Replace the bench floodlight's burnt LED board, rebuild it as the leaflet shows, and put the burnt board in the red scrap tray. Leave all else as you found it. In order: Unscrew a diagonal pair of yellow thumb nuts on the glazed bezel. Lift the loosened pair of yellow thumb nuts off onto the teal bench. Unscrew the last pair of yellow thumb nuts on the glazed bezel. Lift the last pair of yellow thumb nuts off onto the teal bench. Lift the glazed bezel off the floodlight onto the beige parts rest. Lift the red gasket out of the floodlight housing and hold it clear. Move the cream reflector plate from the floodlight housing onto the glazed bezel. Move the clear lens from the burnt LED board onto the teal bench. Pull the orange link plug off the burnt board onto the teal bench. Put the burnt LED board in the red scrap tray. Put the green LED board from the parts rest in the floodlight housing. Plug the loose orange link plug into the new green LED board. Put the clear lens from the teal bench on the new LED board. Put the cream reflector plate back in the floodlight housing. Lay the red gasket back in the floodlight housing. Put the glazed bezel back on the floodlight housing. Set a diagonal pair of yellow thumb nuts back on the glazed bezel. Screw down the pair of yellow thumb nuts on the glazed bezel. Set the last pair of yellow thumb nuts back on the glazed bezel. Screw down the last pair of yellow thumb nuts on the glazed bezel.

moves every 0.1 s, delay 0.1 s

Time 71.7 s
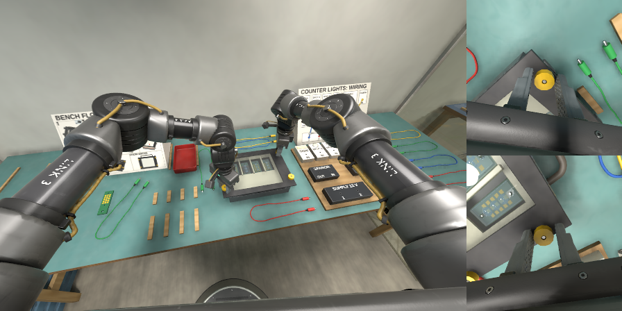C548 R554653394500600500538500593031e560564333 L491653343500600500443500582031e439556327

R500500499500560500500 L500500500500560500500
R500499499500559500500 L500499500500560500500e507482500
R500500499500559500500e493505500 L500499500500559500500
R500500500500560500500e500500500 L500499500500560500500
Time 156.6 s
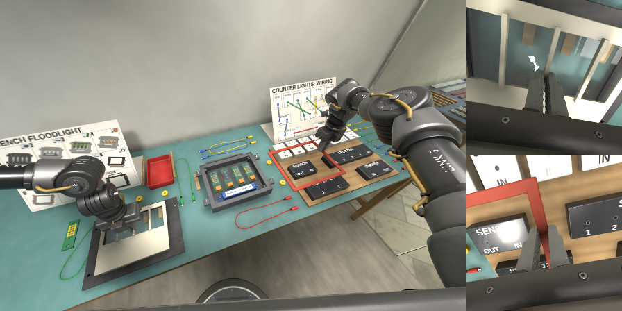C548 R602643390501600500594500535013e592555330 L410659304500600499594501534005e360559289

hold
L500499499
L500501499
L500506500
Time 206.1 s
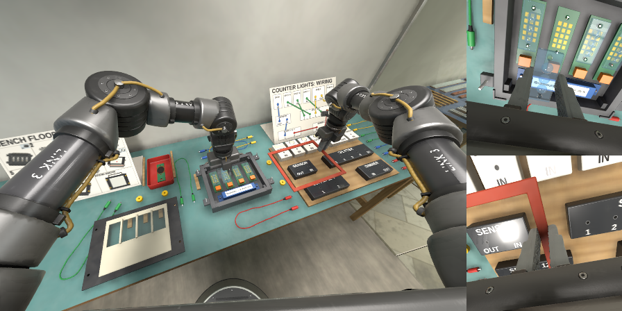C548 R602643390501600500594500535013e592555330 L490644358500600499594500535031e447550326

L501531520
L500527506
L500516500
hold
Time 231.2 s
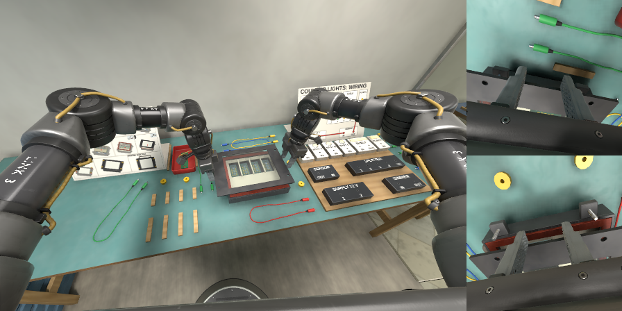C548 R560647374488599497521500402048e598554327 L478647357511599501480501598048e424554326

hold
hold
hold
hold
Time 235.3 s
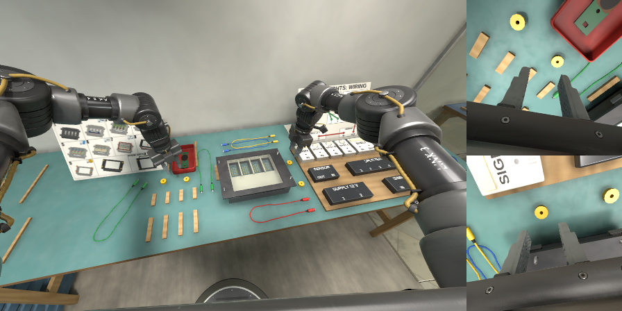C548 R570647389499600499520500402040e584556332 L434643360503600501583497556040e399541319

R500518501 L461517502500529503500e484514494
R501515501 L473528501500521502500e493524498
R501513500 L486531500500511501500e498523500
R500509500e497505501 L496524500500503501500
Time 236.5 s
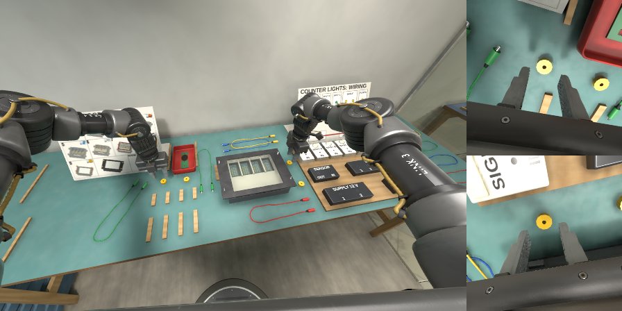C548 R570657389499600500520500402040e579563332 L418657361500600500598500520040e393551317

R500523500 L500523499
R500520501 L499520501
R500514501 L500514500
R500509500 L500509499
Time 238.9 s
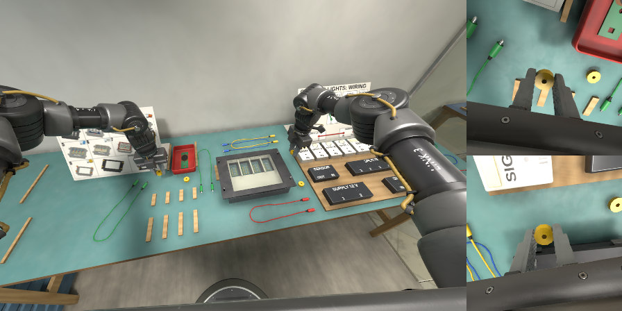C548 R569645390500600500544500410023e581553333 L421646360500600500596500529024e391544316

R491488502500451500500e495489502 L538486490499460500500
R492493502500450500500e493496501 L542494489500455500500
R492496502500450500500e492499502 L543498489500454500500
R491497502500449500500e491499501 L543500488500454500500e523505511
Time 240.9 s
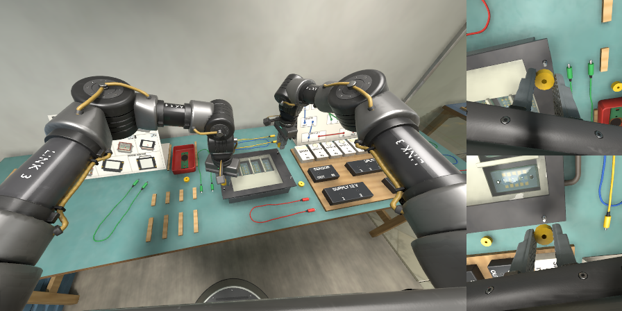C548 R554640393500600500471500596023e567549334 L490640342500600500403500524024e436549327

R500509500500500500500 L499508499
R500516500 L499516500
R500518500 L500518500
R499516500 L500516500
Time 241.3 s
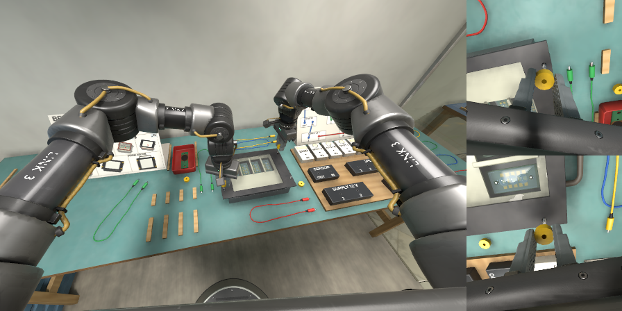C548 R554644393500600500471500596023e566553334 L490644341500600500403500524024e436553327

R500512500 L500512500
R500509500 L500510499
R500508499 L500508499
R500510499 L500508500
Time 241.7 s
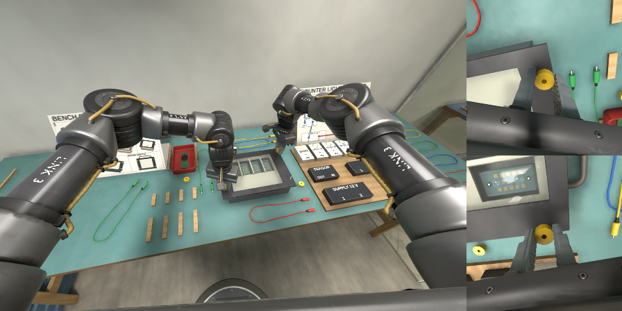C548 R554649393500600500471500596023e565556334 L490649341500600500403500524024e436556327

R500507501
L500502500
hold
hold
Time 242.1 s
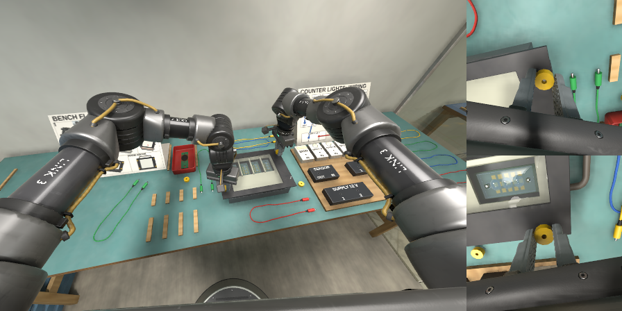C548 R553651393500600500471500596023e565558334 L490651342500600500403500524024e437557327

R501502500500523500500 L500501500500524500500e503491500
R501502500500546500500 L500501500500547500500
R501502500500555500500 L500501500500556500500
R501502500500556500500 L500500500500557500500
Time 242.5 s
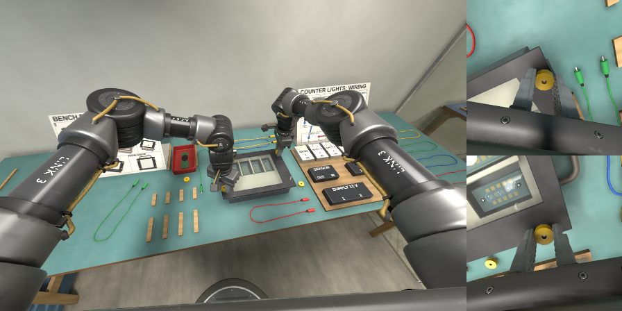C548 R554651393500600500514500599023e563562334 L490651341500600500423500564023e438553327

R501502500500556500500 L500500500500557500500e508485499
R501502500500557500500e489512498 L500500500500557500500
R501502500500556500500e494506499 L501500500500557500500
R501502500500556500500e500501500 L501500500500557500500
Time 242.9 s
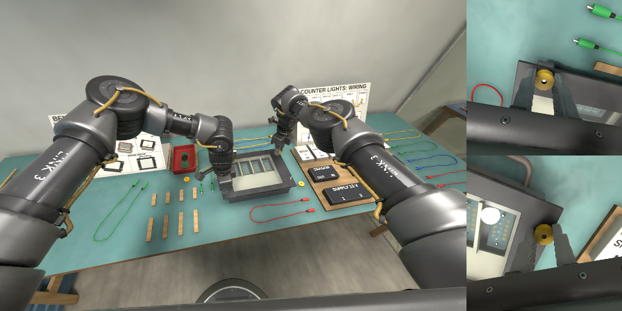C548 R554651393500600500583500556023e559565333 L490651341500600500498500600023e442546327

R501502500500556500500e501501500 L501500500500557500500
R501502500500556500500e499502500 L500500500500557500500e505493499
R501502500500556500500e501501500 L500500499500557500500
R501502500500557500500e501501500 L500500499500557500500e501499500
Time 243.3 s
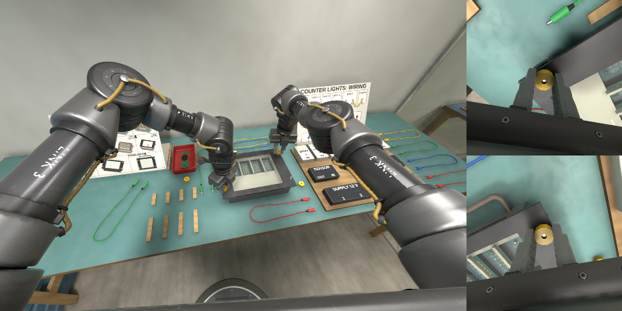C548 R553651393500600500599500488023e559566333 L490651342500600500566500575023e444543326

R501502500500557500500e501501500 L500500499500557500500e498504501
R501502500500557500500e501501500 L500500499500557500500
R501502500500556500500e502500500 L500500499500557500500e500500499
R501502500500556500500e502500500 L500500499500557500500e496505500
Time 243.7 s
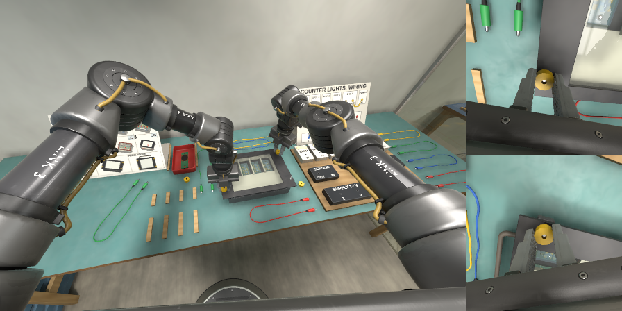C548 R554651393500600500557500418023e559565333 L490651341500600500600500499023e445542326

R501502500500556500500e501502500 L500500499500557500500
R501502500500556500500e501501500 L500500499500557500500e500500500
R501502500500556500500e500501500 L500500499500557500500e497504501
R501502500500557500500e501500500 L500500499499557500500e499502499
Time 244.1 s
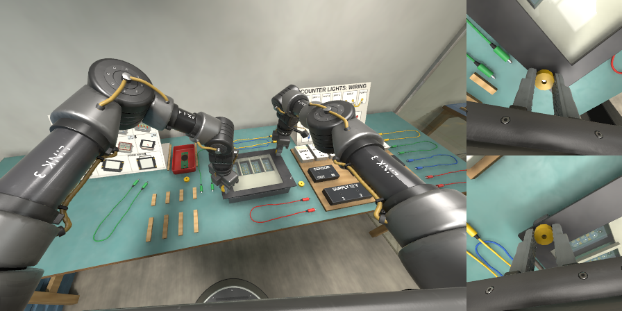C548 R553651393500600500468500405023e559565333 L490651341500600501556501417023e444543326

R501502500500556500500e501501500 L500500500499557500500e500501500
R501502500500556500500e500501500 L500500500500557500500e500501500
R501502500500556500500e501501500 L500500500500557500500e499501500
R501502500500556500500e501501500 L500500500500557500500e500501500
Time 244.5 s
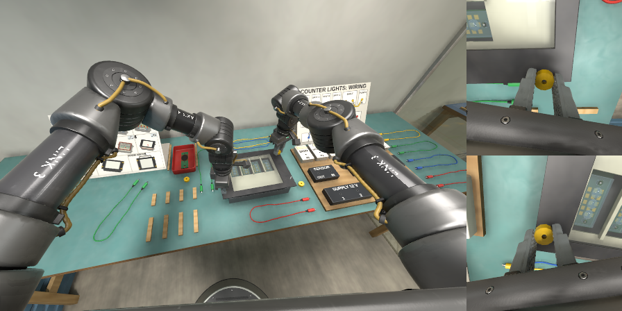C548 R553651393500600500408500461023e560565333 L490651341500600501473501404023e444543326

R501502500500556500500e499502500 L500500500500557500500e502498500
R501501500500553500500e494504499 L500500500500553500500
R501500500500533500500 L500499500500533500500
R501498500 L500497500
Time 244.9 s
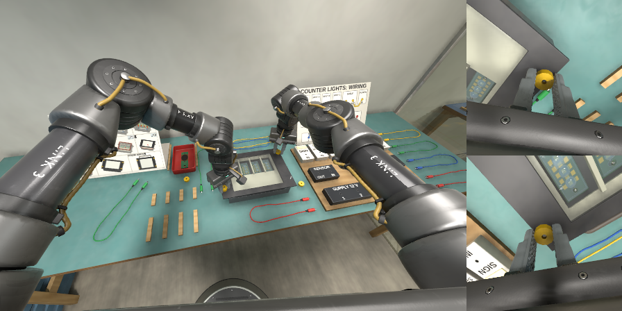C548 R553651393500600500404500529023e559566333 L490651341500600500416501445023e445541326

R501498500500503500500
hold
hold
R501498500500500500515 L500497500500500500515
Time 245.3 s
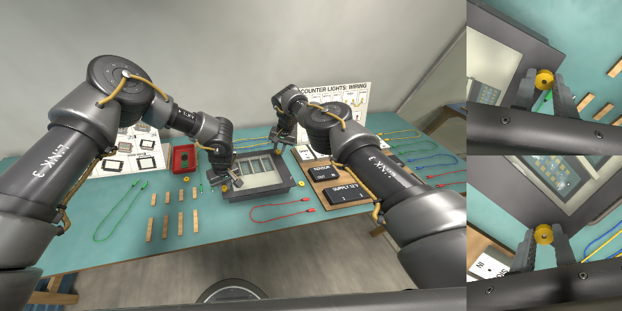C548 R553651392500600500408500540023e558566333 L490651341500600500411500454023e446540325

R501498500500500500508 L500497500500500500508
hold
hold
hold
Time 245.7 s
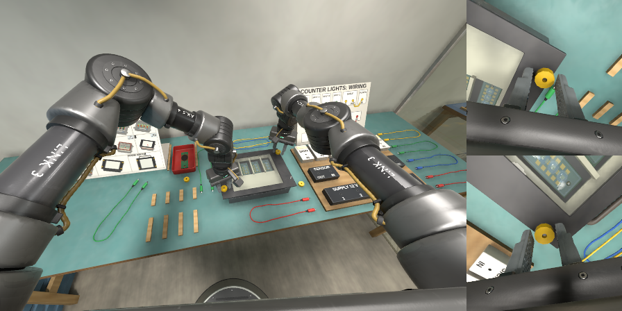C548 R554651393500600500408500540031e558566333 L490650341500600500411501454031e446540325

hold
R500500500500487500500 L500501500500488500500
R500499500500464500500 L500500499500465501500
R500499500500448500500 L500500499500448500500
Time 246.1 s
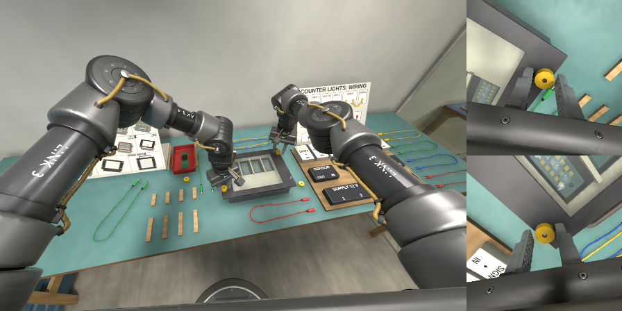C548 R554651393500600500404500526031e558565333 L490651341500600500418500443031e445540325

R500500499500443500500 L500500500500443500500
R499500500500443500500 L499500500500443500500
R499500500500444500500 L500500500500443500500
R500500499500443500500e504496500 L500500500500443500500
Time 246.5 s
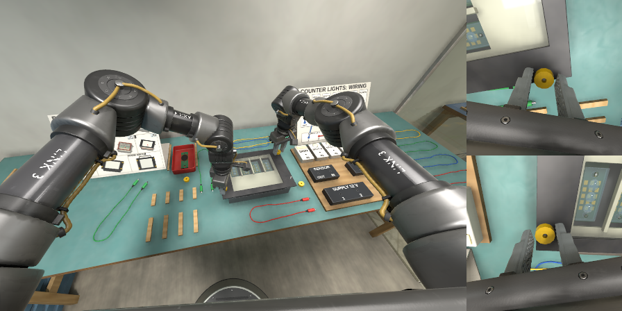C548 R553651393500600500423500436031e564559334 L490650341500600500500500400031e440548327

R501500499500444500500 L500501500500443501500
R500500500500443500500e500500500 L500500500500443500500
R500499500500443500500e499502500 L500500500500443500500
R499500500500443500500e498503501 L500500499500443500500
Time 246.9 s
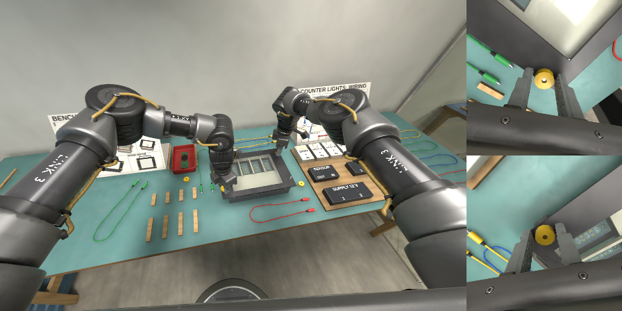C548 R553651392500600500487500401031e565559334 L490650341500600500568500427031e438553327

R500500501500442500500 L500500500500443500500e500505501
R500500500500442500500e499499500 L500500500500442500500e500499501
R500499499500443500500e499502500 L501500500500443501500e502497500
R500501499500443500500e499503500 L500500499500442501500e501501500
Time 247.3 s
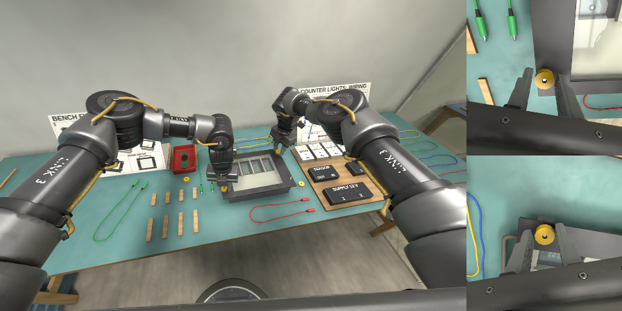C548 R553651393500600500566500425031e564559334 L490651341500600500600500504031e437556327

R500500500500442500500e499501500 L500500500500442500500e500500500
R500500500500443500500e500500500 L500500500500443500500e499501500
R500500500500443500500e500499500 L500500500500444500500e500500500
R500500500500443500500e500499500 L500500500500443500500e501499499
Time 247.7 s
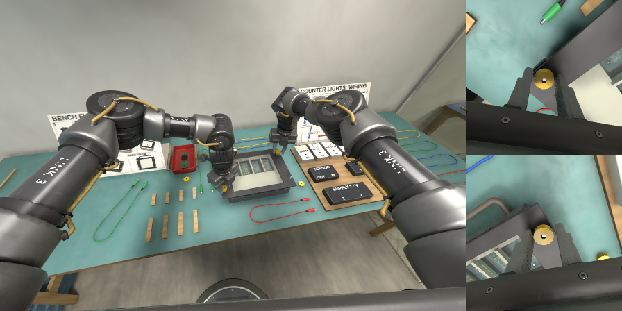C548 R554651392500600500599500513031e564559334 L490651341500600500553500585031e437556327

R500499500500444500500e500499500 L500500500500443500500e501499499
R500500500500443500500e500500500 L500500499500443500500e501500499
R501500500500443500500e501500500 L500500500500443500500e500501499
R500500500500443500500e500501500 L500500500500443500500e500501499
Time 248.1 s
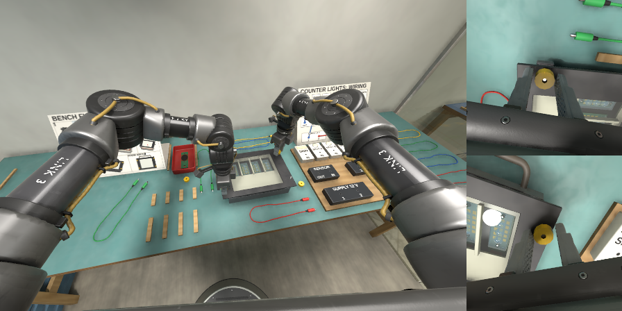C548 R554651393500600500555500584031e564559334 L490651341500600500470500595031e437556327

R500500500500443500500e500501500 L500500500500444500500e500502499
R500500500500443500500 L500499500500443500500
R500500500500444500500 L500500499500443500500
R500499499500456500489 L499501499500456500489e496508499
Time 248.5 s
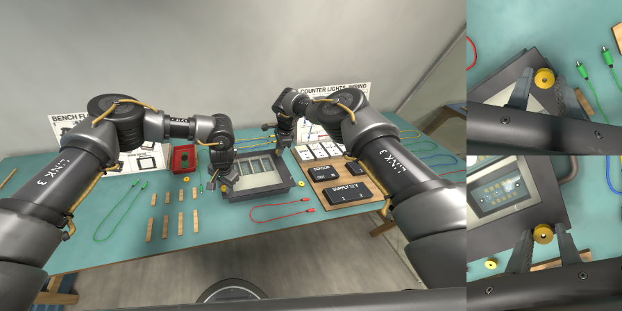C548 R554651393500600500473500596031e565557334 L490651341500600500408500540031e436560327

R500499499500479500500 L499500500500479500500
hold
hold
hold
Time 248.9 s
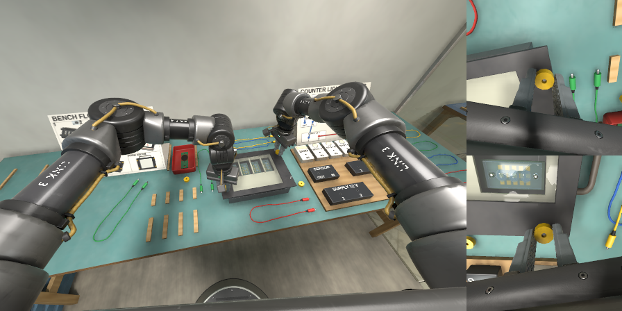C548 R554651393500600500455500589024e565555334 L490651341500600500403500522024e436560327

R500500500500500500500 L500500500500500500496
R500500500500513500496 L500500500500513500500
R500500500500535500500e496513501 L500500500500536500500
R499500500500551500500 L500500499500551500500
R499500500500557500500 L500500499500556500500
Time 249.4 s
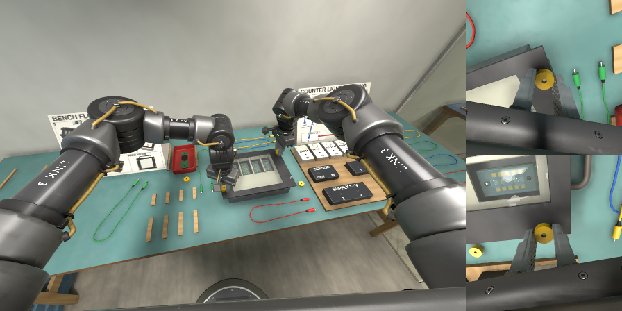C548 R554651393501600500478500597024e565558334 L490651341500600500411500545023e436559327

R499500500500558500500 L500500499500557500500e505486500
R499500501500558500500 L500500499500558500500
R500500501501557500500e490510499 L500500500500557500500
R500500501501558500500e498504499 L500500500500558500500
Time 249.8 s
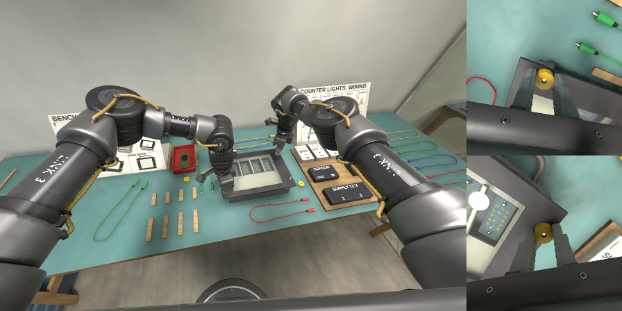C548 R554651392500600499559500581024e560564333 L490651341500600500475500597023e438553327

R500500501501558500500e501501500 L500500500500558500500
R500500501500558500500e500500500 L500500500500557500500
R500500502500558500500e500499500 L500500500500557500500e511483499
R501500502500557500500e501499500 L500500500500558500500
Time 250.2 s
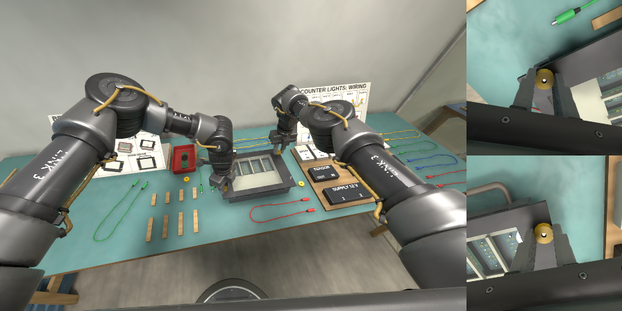C548 R553651392500600499600500508023e559565333 L490651341500600500557500582023e441547327

R501500502501557500500e501501500 L500500500500557501500e507491499
R501500502500557499500e499500500 L500500500500557501500
R502500501500557499500e501500500 L500500500500557500500e501499501
R502500501501557499500e502500500 L500500500500557500500e497503501
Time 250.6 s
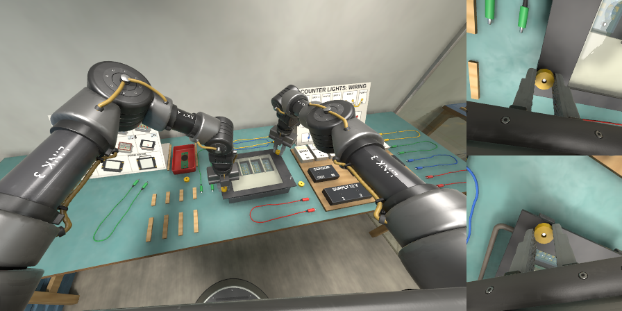C548 R553651392499600499571500429024e559565333 L490651341500600500600500510023e445542326

R502500501500557499500e501498500 L500500500500557500500
R502500501500557500500e501500500 L500500500500557500500e499500501
R502500500500557500500e501501500 L500500500500557500500e496504501
R502500500500558499500e501500500 L500500500500557500500e499500500
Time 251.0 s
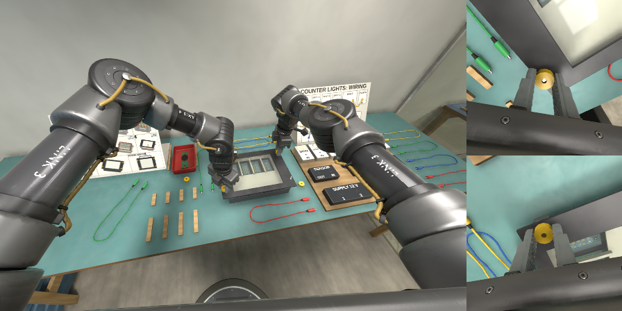C548 R553651393499600500493500400023e560565333 L490651341500600500573500431023e445542326

R502500500500557499500e500500500 L500500500500557500500e500500501
R502500500500557500500e499501500 L500500500500557500500e498501500
R502500499500557500500e499502500 L500500500500557500500e499500499
R502500499500557500500e500501500 L500500500500557500500e500500499
